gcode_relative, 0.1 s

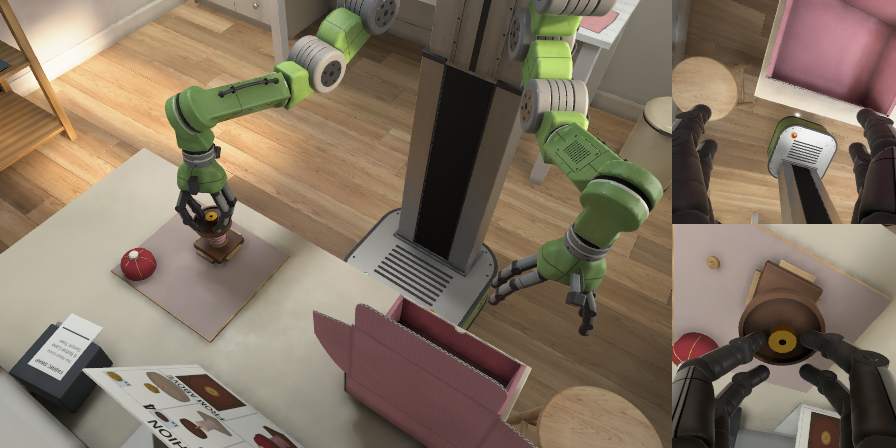R 593 -242 115, 19 10 -98, -48 88 0, 30, tips 18 -23 147, 18 23 146, -18 23 147, -18 -23 147. L 433 399 214, 14 -7 -99, 32 -94 11, 126, tips 18 74 147, 18 -74 147, -18 -74 147, -18 74 147. Base. Camera 984 405 974, -49 -39 -78, -61 79 -1

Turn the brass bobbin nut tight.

T1 G91 G1 X-2.8 Y2.1 Z0.0 A0.0 B0.1 C12.0 S30.1
